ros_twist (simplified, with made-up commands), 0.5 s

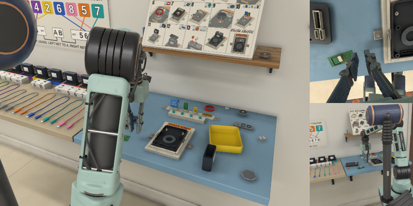R 404 237 57, -1 0 -100, 36 -93 -1, 18. Base. Camera -148 -317 578, 68 56 -48, 63 -77 -1

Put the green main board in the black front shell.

twist: {linear: {x: -0.053, y: 0.106, z: -0.020}, angular: {x: 0.00, y: 0.00, z: 0.12}}
gripper: {position: 0.018}
cmd_vel: {linear: {x: 0.000, y: 0.000}, angular: {z: 0.000}}
